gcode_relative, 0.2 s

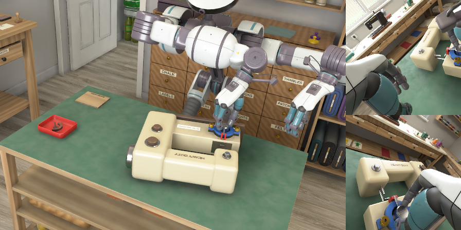R 689 277 138, 1 -1 -100, 85 -53 1, 16, tips 22 32 153, 23 82 155, 9 56 78. L 688 518 204, -1 0 -100, -94 34 1, 30, tips 22 -32 153, 34 -83 155, 9 -83 155. Base. Camera 1873 537 874, -80 -31 -52, -41 91 8

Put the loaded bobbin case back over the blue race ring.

T1 G91 G1 X0.0 Y0.0 Z0.0 A0.0 B0.0 C0.0 S19.6
T1 M100 (thumb) -0.3 -3.5 0.0
T1 M100 (index) -1.2 4.0 0.2
T2 G91 G1 X0.0 Y0.0 Z0.0 A0.0 B0.0 C0.0 S30.3
